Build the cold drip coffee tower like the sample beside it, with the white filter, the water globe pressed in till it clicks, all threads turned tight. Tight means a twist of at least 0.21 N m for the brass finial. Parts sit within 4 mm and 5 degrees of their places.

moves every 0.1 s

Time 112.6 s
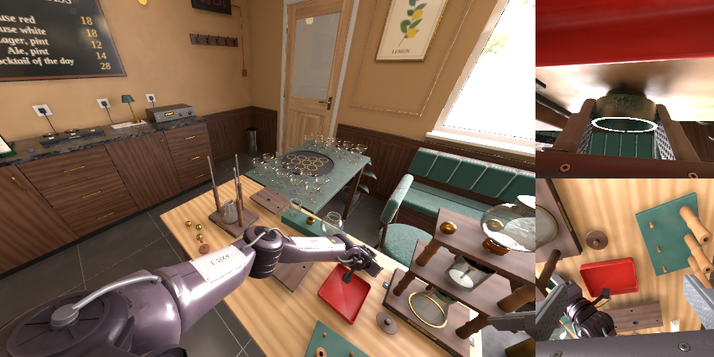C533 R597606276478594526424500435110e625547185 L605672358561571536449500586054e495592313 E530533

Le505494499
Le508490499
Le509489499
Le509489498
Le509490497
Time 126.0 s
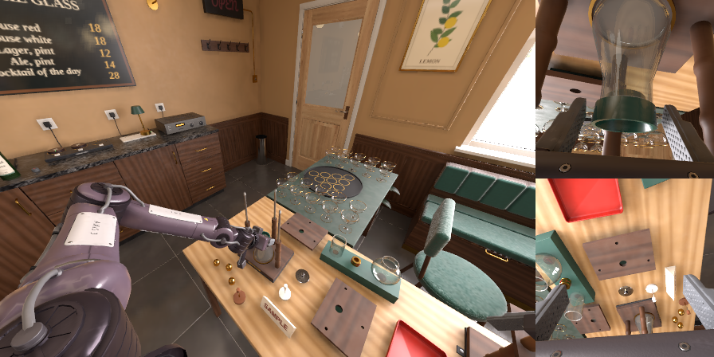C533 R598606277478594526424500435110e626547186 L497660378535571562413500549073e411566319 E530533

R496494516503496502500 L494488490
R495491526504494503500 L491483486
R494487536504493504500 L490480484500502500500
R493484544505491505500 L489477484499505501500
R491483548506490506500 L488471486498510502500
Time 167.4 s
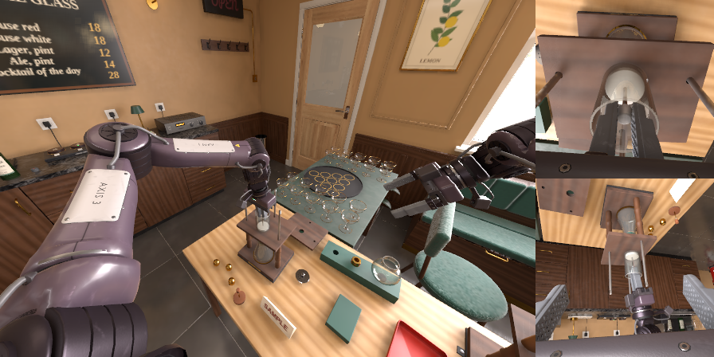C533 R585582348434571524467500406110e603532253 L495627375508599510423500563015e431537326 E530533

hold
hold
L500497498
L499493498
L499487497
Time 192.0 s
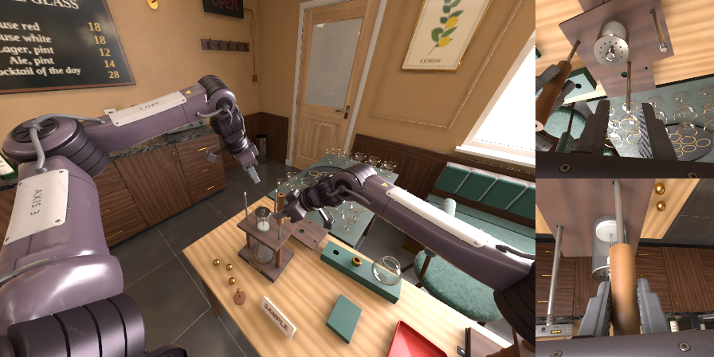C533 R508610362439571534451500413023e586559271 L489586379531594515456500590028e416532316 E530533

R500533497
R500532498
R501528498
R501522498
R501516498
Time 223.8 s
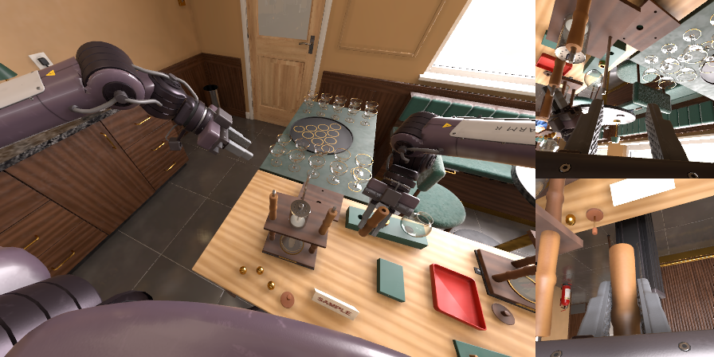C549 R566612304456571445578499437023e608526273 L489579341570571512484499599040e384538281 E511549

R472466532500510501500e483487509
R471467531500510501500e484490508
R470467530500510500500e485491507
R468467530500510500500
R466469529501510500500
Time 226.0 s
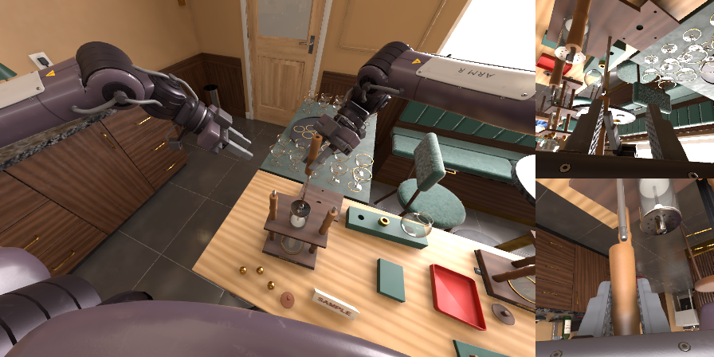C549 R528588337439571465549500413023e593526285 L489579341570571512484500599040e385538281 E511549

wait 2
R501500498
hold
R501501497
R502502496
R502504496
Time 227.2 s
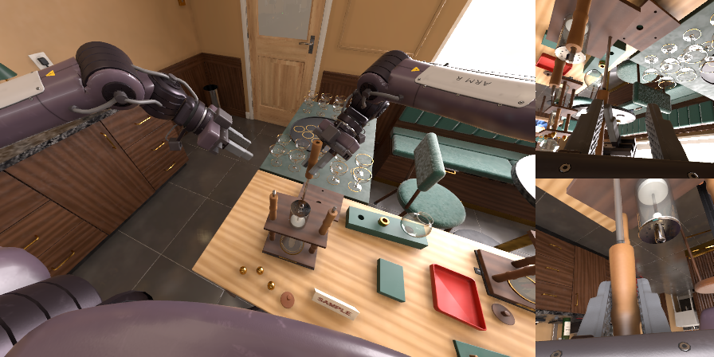C549 R529592337439571465549500413023e595528285 L489579341570571512484500599040e385538281 E511549

R501506498
R501506498
R501505498
hold
hold
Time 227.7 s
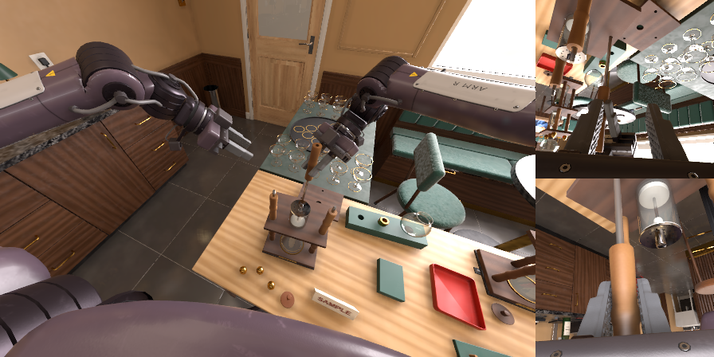C549 R529594337438571465549501413023e595529285 L489579341570571512484499599040e385538281 E511549

hold
R501502497
R502501497
R502501498
R503501499
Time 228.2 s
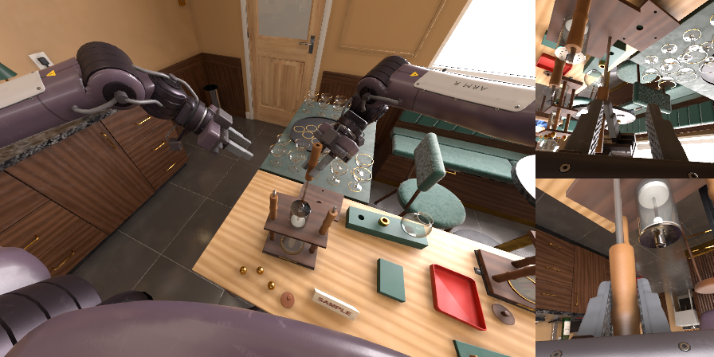C549 R529594337438571465550500413023e596529285 L489579341570571512484500599040e385537281 E511549

R502501500
R500501500
R498502500
R498502498
R499500496
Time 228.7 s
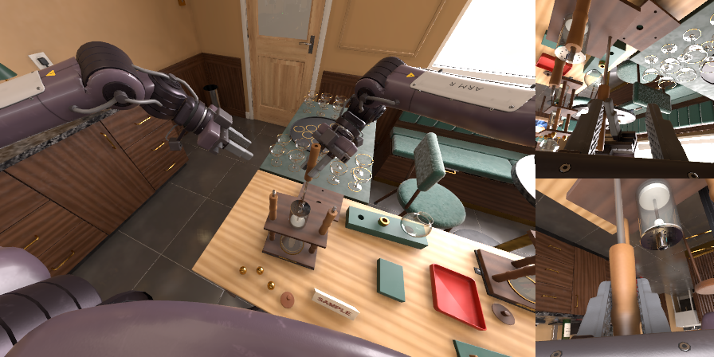C549 R529595337439571465549500413023e594529285 L489579341570571512484500599040e384537281 E511549

R500499495
R501499495
R502500496
R502501497
R501501498
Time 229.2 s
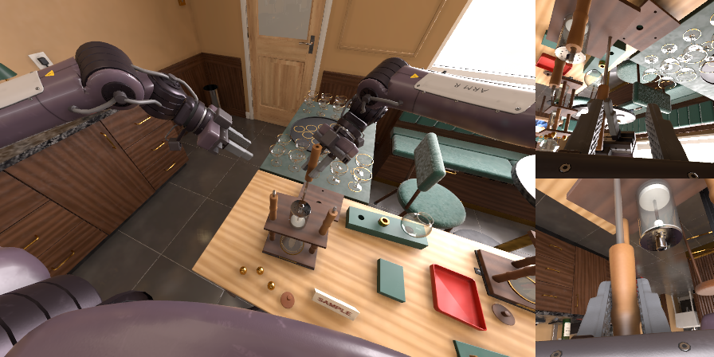C549 R529595337439571466549501413023e596530285 L489579341570571512484500599040e385538281 E511549

R500501499
hold
hold
hold
R501504498
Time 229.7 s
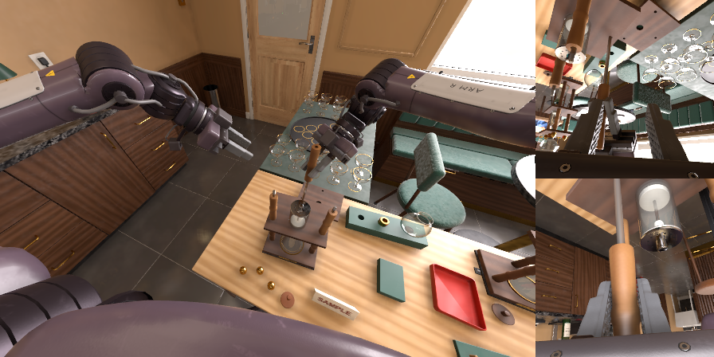C549 R529595337439571465549500413023e595530285 L489579341570571512484500599040e384538281 E511549

R501510498
R501518498
R501525498
R501530498
R500533498
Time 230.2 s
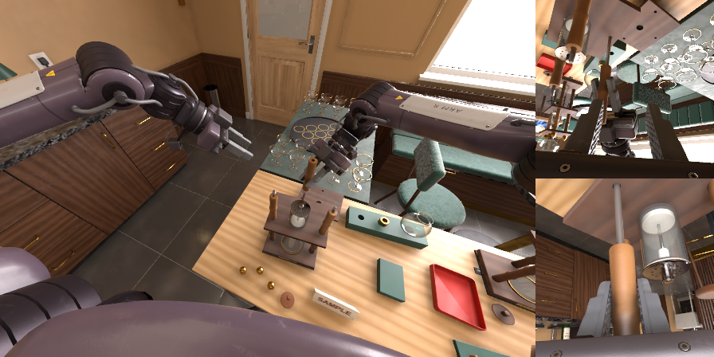C549 R529609337439571465550500413023e596536287 L489579341570571512484500599040e384538281 E511549

R500534498
R501532498
R501528498
R500523498
R500517498
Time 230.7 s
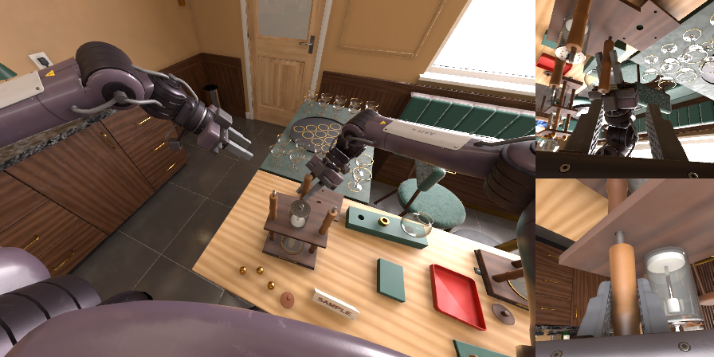C549 R529624337439571465549500413023e595545289 L489579341570571512484500599040e384538281 E511549

R500512498
R501509498
R501507498
R500503498
hold
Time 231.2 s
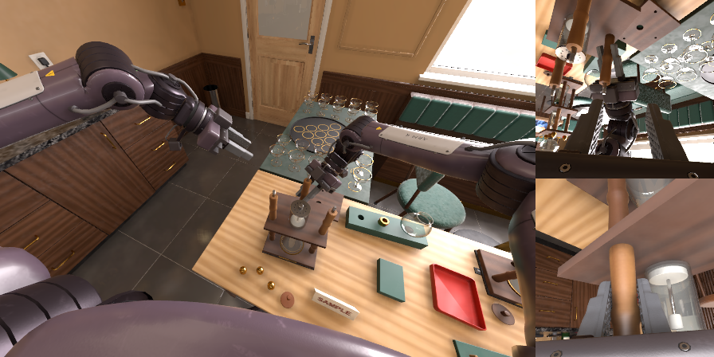C549 R529628337439571465549500413023e594548290 L489579341570571512484499599040e384538281 E511549

hold
R500502498500500500517
hold
hold
hold
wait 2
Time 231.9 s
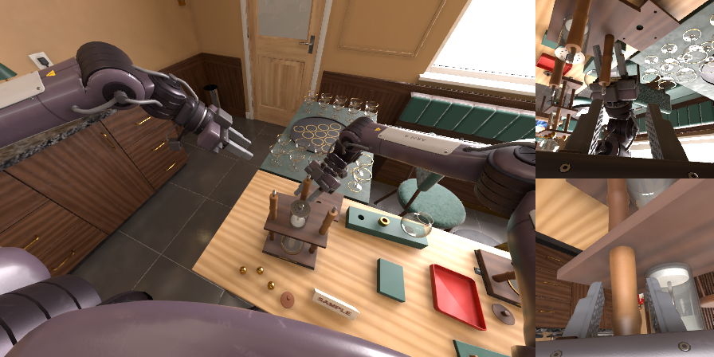C549 R529629337439571465550500413040e594548290 L489579341570571512484500599040e385537281 E511549

R502497498 L500499498500501500500
R505494500 L498499498500505502500
R509490503 L495499498499510505500
R513485506 L490499499499517509500
R517482508 L486499500501524512500
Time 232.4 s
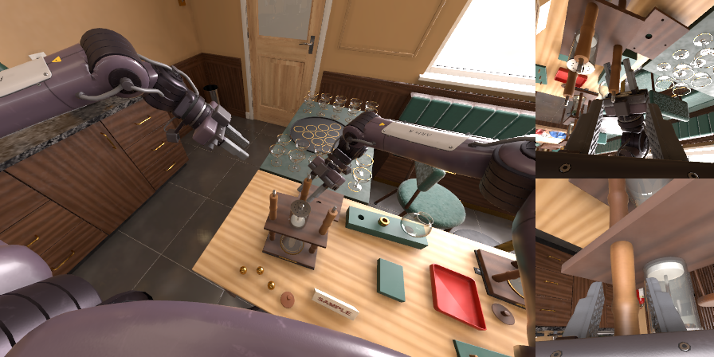C549 R532625338439571465549500413040e594545290 L487579341567574503495500600040e388534285 E511549

R517484509501502499500 L486498500502525513500
R517489509502504497513 L487497499502521511500
R517500512503508494500 L491497499502515508500e523476510
R517512515504513490500 L494498499502510505500
R519525519505520484500 L497499498501505503500
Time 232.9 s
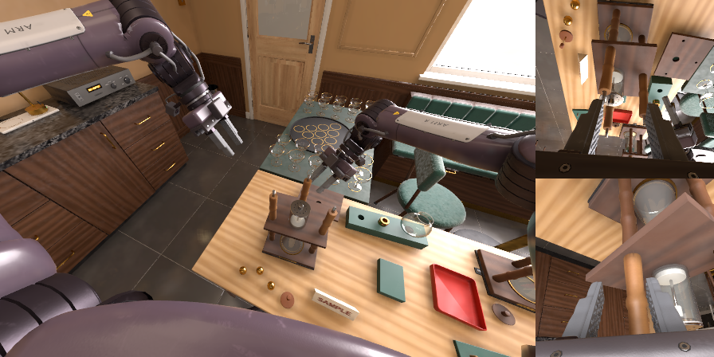C549 R542622346442578476538500407040e596543288 L480578342548586483534500594040e399521291 E511549

R522535523506525479500 L499500498
R522541522504527477500e499512502
R520544519502528476500e489511509
R518544515500526477500
R516543511498524479500
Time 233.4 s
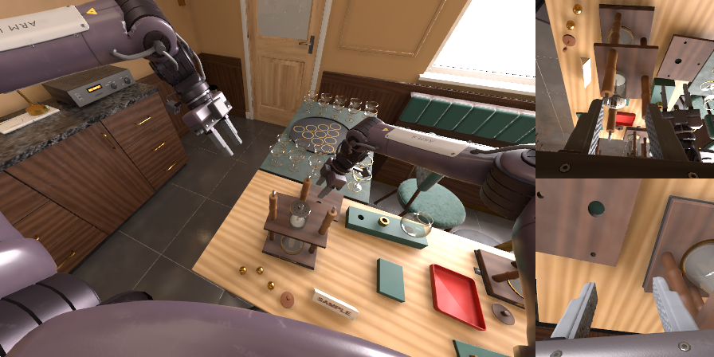C549 R553645358475597502488499401053e594550290 L480578342547587482535500594040e400520292 E511549

R512539504497520483500
R508533497497516487500
R506527493497512490500
R503522492498508494500
R501516494499504497500
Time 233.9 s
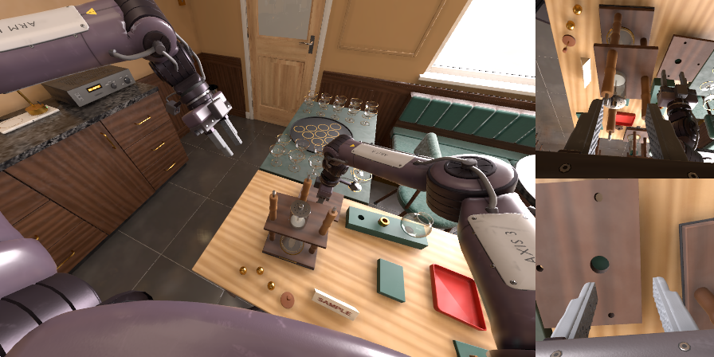C549 R557663358498600500460500408053e583560294 L480578341547587482535500594040e400520291 E511549

R501511496
R500506498500500499500
hold
hold
hold
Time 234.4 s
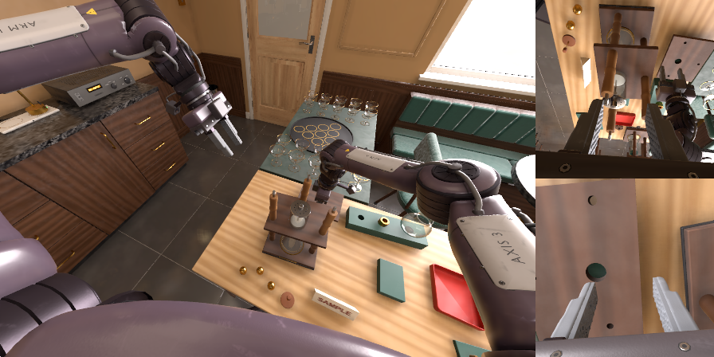C549 R557666357500600500459500409053e581562295 L480578342547587482535500594040e400520291 E511549

hold
hold
R501499498 L502499498
L503499498
hold
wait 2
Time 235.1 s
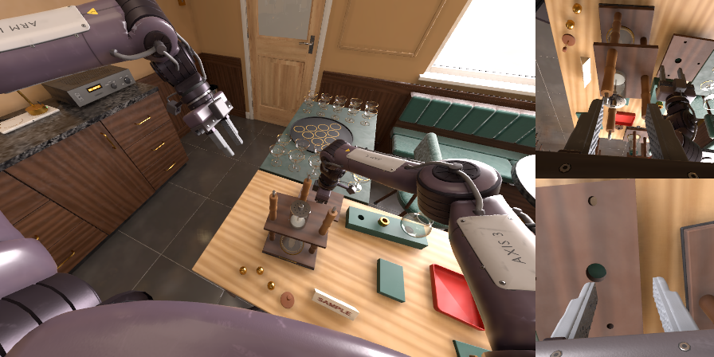C549 R557666357500600500459500409053e581562295 L480578341547587482535500594040e400520292 E511549

R501505499500501501500
R501511499
R501519499
R501523500
R500522499
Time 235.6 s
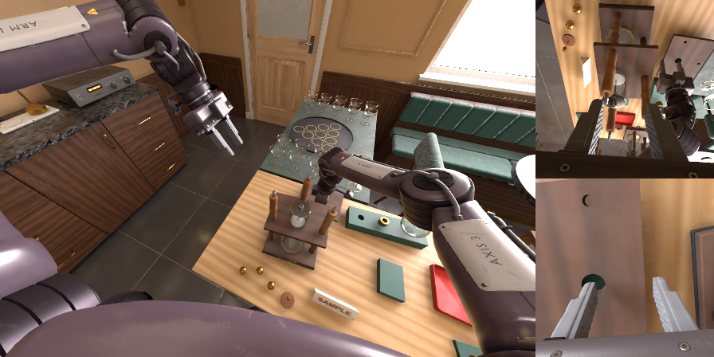C549 R558676358499600500459499409053e577568295 L480578341547587482535500594040e400520291 E511549

R500517498
R501512498
R501508498
hold
R500500498
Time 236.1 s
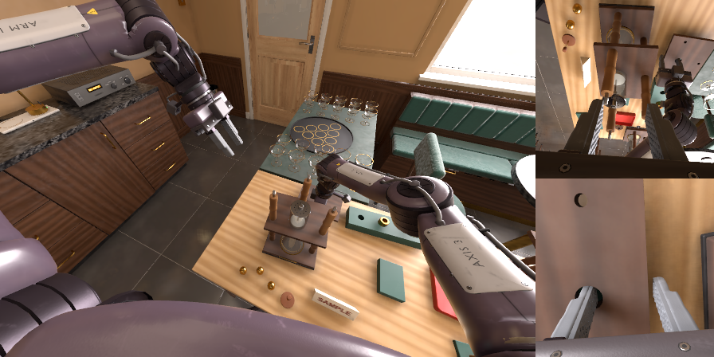C549 R558681358500600500459500409053e573573295 L480578341547587482535500594040e400520292 E511549

R500499498500500500460
R500499497500500500460
R501499497500500500460
R501499498
hold
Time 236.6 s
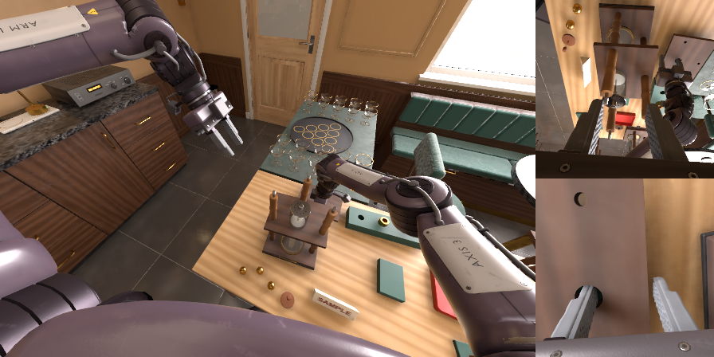C549 R557681358500600500459500409053e572573295 L480578341547587482535500594040e400520292 E511549

hold
R501499498500500500460
R501499498500500500490
R501499498501500500490
R501499498501500500490
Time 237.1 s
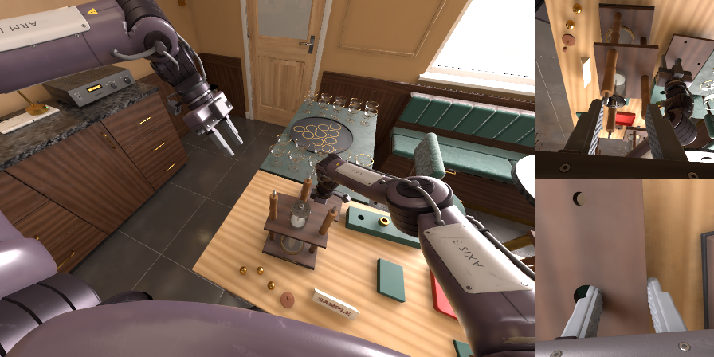C549 R558681358500600500459500409041e573573295 L480578341547587482535500594040e400520292 E511549

hold
hold
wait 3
R501493498
R501486498
R501476499
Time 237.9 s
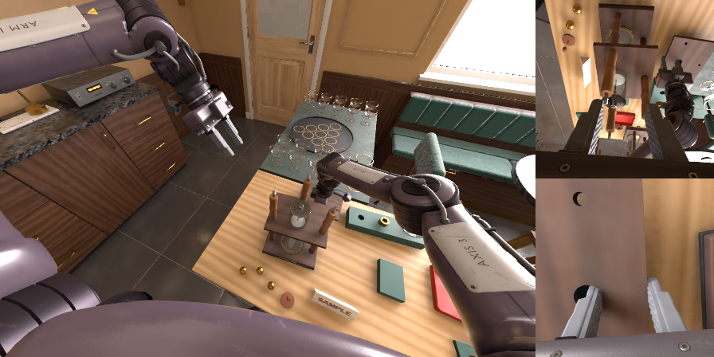C549 R557678358500600500459500409041e575571295 L480578341547587482535500594040e400520291 E511549

R500467500e508479503
R499457502e507473504
R498451503e505472503
R498448502e505471501
R496448500500499500500
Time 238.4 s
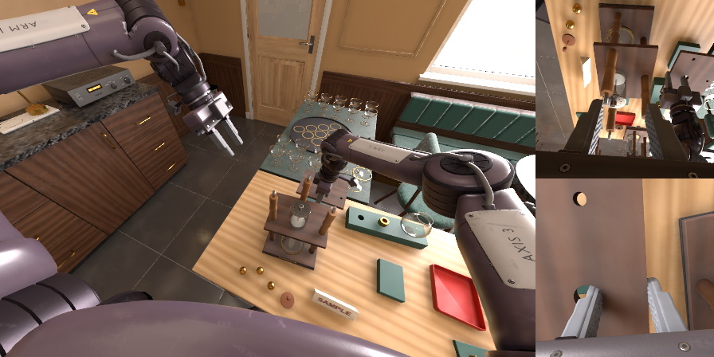C549 R556656360500600500459500409041e581556295 L480578341547587482535500594040e400520291 E511549

R495449497
R494449494
R494448493e501469496
R493448491e497464495
R493449490500499500500e495463493
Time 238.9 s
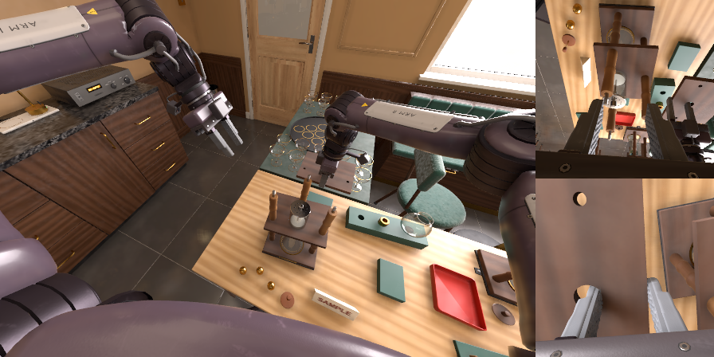C549 R553630358500600500459500409041e584537292 L480578341547587482535500594040e400520291 E511549

R491449489e493461491
R490451487e492464490
R489452484500499500500e491465488
R487454480e492464484
R485457475500498500500e494468483
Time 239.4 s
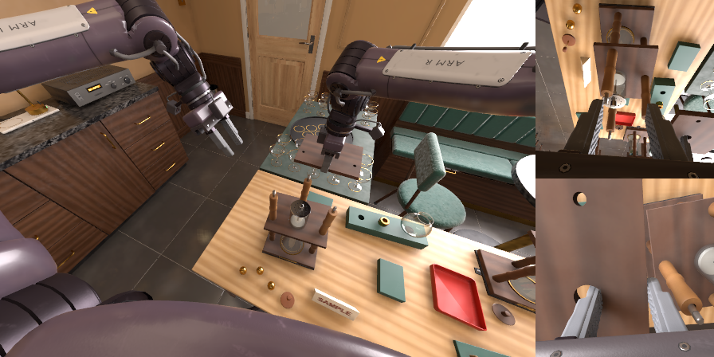C549 R547600350499600500461500408041e583516284 L480578341547587482535500594040e400520291 E511549

R482464469e496471481
R479471465500498500500e498475481
R477480460500497500500e503483484 L501499498
R476489457500497500500e504486485
R476496457500497500500e503488487
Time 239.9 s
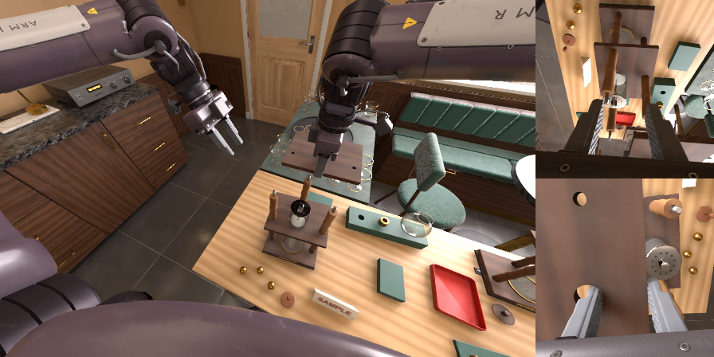C549 R534587330500600500465500406041e584503274 L480578341547586482535500594040e400520292 E511549

R476501458500497500500e503494492
R480507464e504500498
R484511471500498500500e503504502
R490515481e502507506
R495518489e501508508
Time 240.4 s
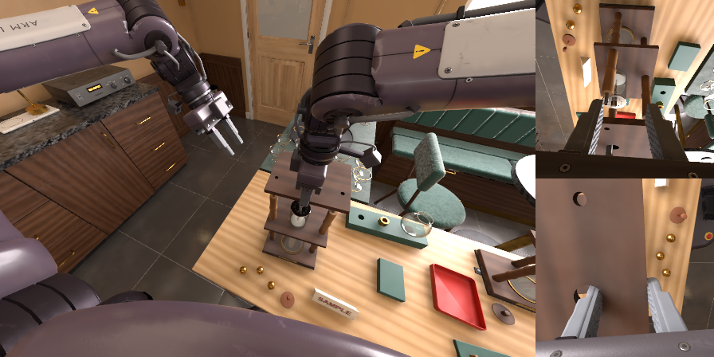C549 R525590314500600500469500405041e586502272 L480578342547587482535500594040e401520292 E511549

R498515495e500506507
R500510497e500504505
R500504498e500503503
R501501498501500500500e500501501
hold
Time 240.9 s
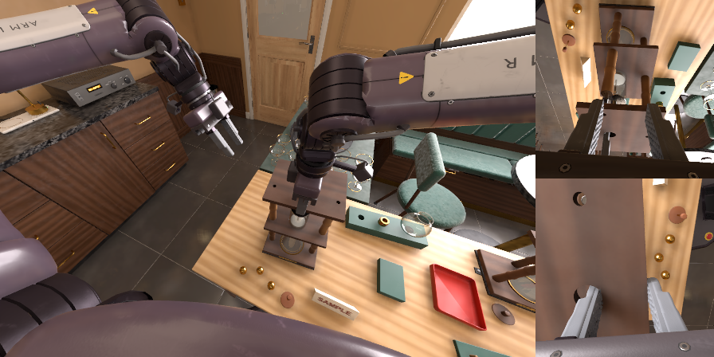C549 R523597312500600499469499405041e586504274 L480578342547587482535500594040e400520292 E511549

hold
R501501500
R501503500
R501504500
R501505499
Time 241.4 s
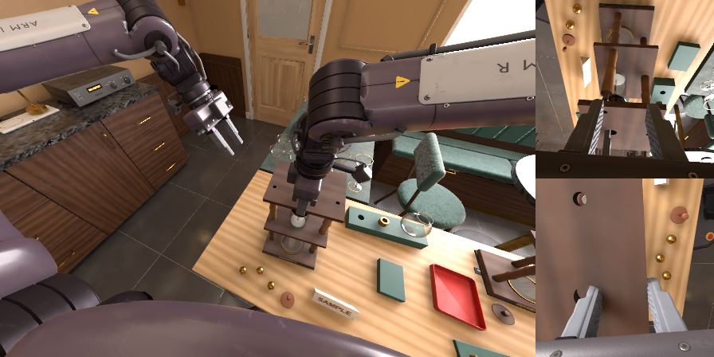C549 R524598312500600500469500405041e586505275 L480578342547587482535500594040e400520292 E511549

R501505498
R501505498
R502503500
R504500501
hold
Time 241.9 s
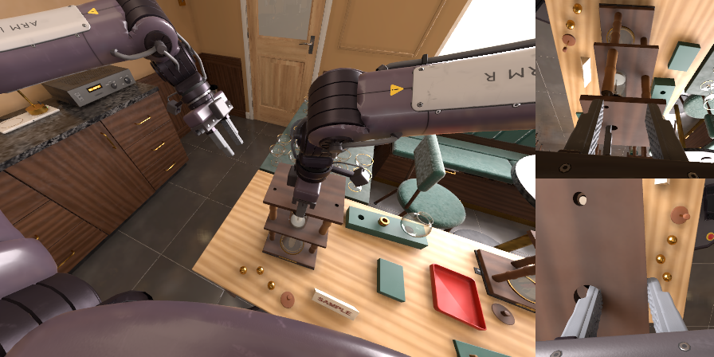C549 R524601312500600499469499405041e586507276 L480578342547586482535500594040e401520292 E511549

hold
R504499500
hold
hold
R502501499
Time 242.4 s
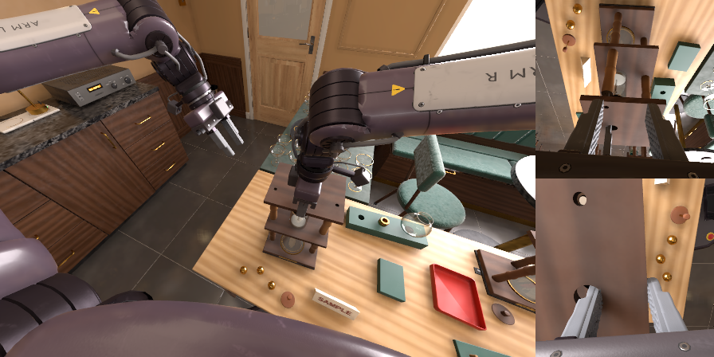C549 R524601312500600499469499405041e587507276 L481578342547586482535500594040e401520292 E511549

R500502499
R500503499
R499502498
R499502498
hold
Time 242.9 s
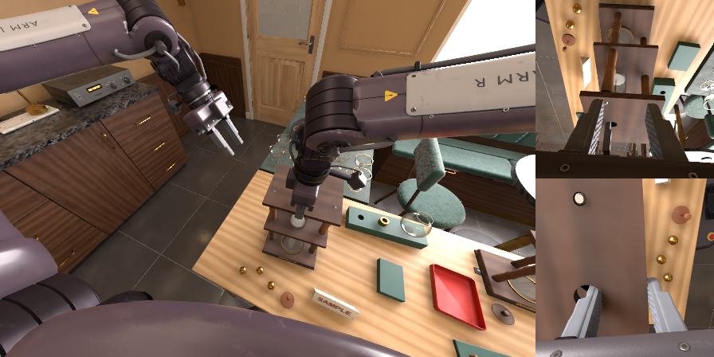C549 R523603312500600500469500405041e586507277 L480578342547587482535500594040e400520292 E511549

R501501499
R501501499
hold
hold
R501499498
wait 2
R501501499
